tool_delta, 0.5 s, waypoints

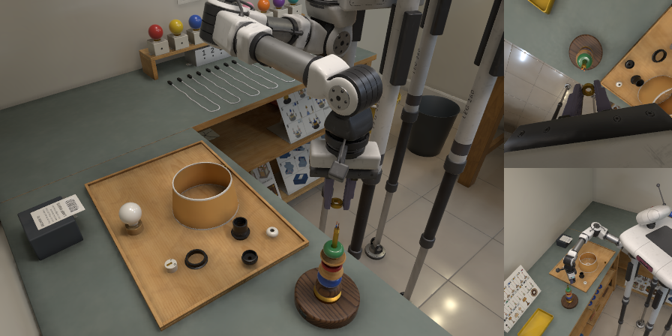R 144 496 532, 0 100 -1, -100 0 9, 23. Base. Camera 762, -2 61 79, 100 3 0

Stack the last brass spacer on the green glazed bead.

R514497501500500500495 B500500500
